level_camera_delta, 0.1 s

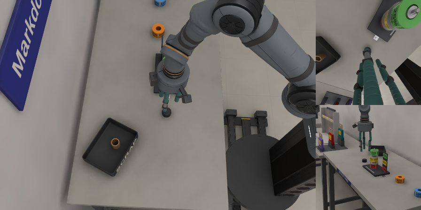R 51 978 494, -4 100 -1, 32 2 95, 51. Camera 1902, 1 90 44, 100 -2 0

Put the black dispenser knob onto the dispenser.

R501536495502488496500
